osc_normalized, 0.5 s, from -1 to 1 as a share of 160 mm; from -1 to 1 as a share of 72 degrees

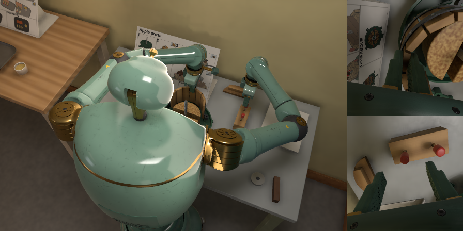R 503 -331 907, 1 0 -100, -98 19 -1, 60. L 474 -88 951, 0 0 -100, -98 19 0, 9. Base. Camera -357 -201 2015, 53 13 -84, 21 -98 -2

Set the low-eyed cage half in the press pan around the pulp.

[0.000, 0.000, 0.000, 0.000, 0.000, 0.000, -0.08, -0.180, -0.008, -0.037, 0.000, 0.006, 0.000, 1.00, 0.000, 0.000, 0.000]
